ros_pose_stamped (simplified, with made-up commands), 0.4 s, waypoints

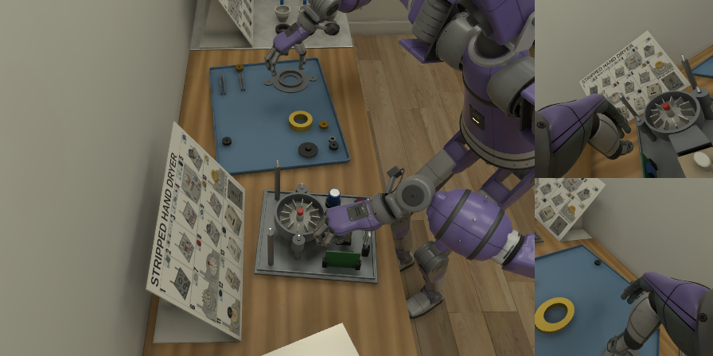R 355 -447 136, 0 0 -100, 97 -23 0, 70, tips 15 4 124, 24 89 126, 6 89 125, -10 40 66. L 548 120 133, 24 -9 -97, -91 33 -26, 12, tips 15 -33 124, 23 -60 125, 6 -60 126, -10 -40 66. Base. Camera 905 560 1027, -27 -57 -78, -90 44 -1
right_pose: {position: {x: 0.3546, y: -0.4467, z: 0.1360}, orientation: {x: 0.784, y: 0.620, z: 0.000, w: 0.001}}
right_gripper: {position: 0.0705}
right_thumb: {thumb_x: 0.0150, thumb_y: 0.0037, thumb_z: 0.1241}
right_index: {index_x: 0.0236, index_y: 0.0892, index_z: 0.1255}
right_middle: {middle_x: 0.0062, middle_y: 0.0892, middle_z: 0.1253}
right_ring: {ring_x: -0.0100, ring_y: 0.0402, ring_z: 0.0657}
left_pose: {position: {x: 0.5479, y: 0.1204, z: 0.1332}, orientation: {x: -0.570, y: 0.811, z: -0.108, w: 0.073}}
left_gripper: {position: 0.0120}
left_thumb: {thumb_x: 0.0150, thumb_y: -0.0332, thumb_z: 0.1243}
left_index: {index_x: 0.0235, index_y: -0.0604, index_z: 0.1251}
left_middle: {middle_x: 0.0063, middle_y: -0.0600, middle_z: 0.1256}
left_ring: {ring_x: -0.0100, ring_y: -0.0404, ring_z: 0.0662}
base: {forward: 0.0000, left: 0.0000, turn_left: 0.000}

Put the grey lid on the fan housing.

right_pose: {position: {x: 0.2998, y: -0.5241, z: 0.0902}, orientation: {x: 0.796, y: 0.606, z: -0.001, w: 0.000}}
right_gripper: {position: 0.0925}
right_thumb: {thumb_x: 0.0150, thumb_y: -0.0073, thumb_z: 0.1242}
right_index: {index_x: 0.0237, index_y: 0.1007, index_z: 0.1256}
right_middle: {middle_x: 0.0061, middle_y: 0.1014, middle_z: 0.1253}
right_ring: {ring_x: -0.0100, ring_y: 0.0401, ring_z: 0.0654}
left_pose: {position: {x: 0.5480, y: 0.1205, z: 0.1331}, orientation: {x: -0.570, y: 0.811, z: -0.108, w: 0.073}}
left_gripper: {position: 0.0118}
left_thumb: {thumb_x: 0.0151, thumb_y: -0.0329, thumb_z: 0.1244}
left_index: {index_x: 0.0234, index_y: -0.0607, index_z: 0.1258}
left_middle: {middle_x: 0.0063, middle_y: -0.0593, middle_z: 0.1250}
left_ring: {ring_x: -0.0100, ring_y: -0.0404, ring_z: 0.0664}
base: {forward: 0.0000, left: 0.0001, turn_left: 0.000}
